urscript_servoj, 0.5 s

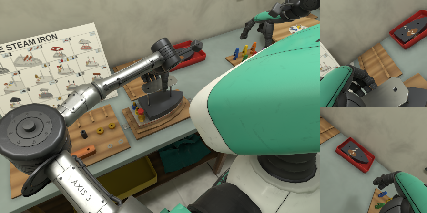R joints 100 112 -57 130 91 -81 32, 381 -419 242, 1 0 -100, 98 -20 1, 96, tips 15 -12 123, 24 106 124, 6 106 125, -10 40 66, -21 40 59. L joints 120 17 -96 102 70 -72 80, 510 -97 158, -1 -9 -100, -98 21 -1, 47, tips 16 -16 124, 21 -78 125, 5 -78 125, -12 -78 122, -28 -75 109. Torso joints 172. Base. Camera 73 240 655, 53 -40 -75, -63 -78 -2
servoj([1.7394, 1.9542, -0.9883, 2.2685, 1.5917, -1.4089, 0.5574]) # right
rq_move(0) # right
set_thumb([0.015, -0.012, 0.123]) # right
set_index([0.024, 0.106, 0.124]) # right
set_middle([0.006, 0.106, 0.125]) # right
set_ring([-0.010, 0.040, 0.066]) # right
set_little([-0.021, 0.040, 0.059]) # right
servoj([2.0874, 0.3031, -1.6679, 1.7887, 1.2184, -1.2534, 1.4008]) # left
rq_move(130) # left
set_thumb([0.016, -0.016, 0.124]) # left
set_index([0.021, -0.078, 0.125]) # left
set_middle([0.005, -0.078, 0.125]) # left
set_ring([-0.012, -0.078, 0.122]) # left
set_little([-0.028, -0.075, 0.109]) # left
set_torso([0.172])
set_base([0.000, 0.000, 0.0000])

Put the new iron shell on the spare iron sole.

set_thumb([0.015, -0.013, 0.123]) # right
set_middle([0.006, 0.107, 0.125]) # right
servoj([2.0712, 0.3020, -1.6795, 1.7929, 1.1959, -1.2442, 1.4130]) # left
rq_move(169) # left
set_thumb([0.015, -0.034, 0.121]) # left
set_index([0.021, -0.068, 0.124]) # left
set_middle([0.004, -0.073, 0.123]) # left
set_ring([-0.012, -0.075, 0.121]) # left
set_base([0.000, 0.000, 0.0001])
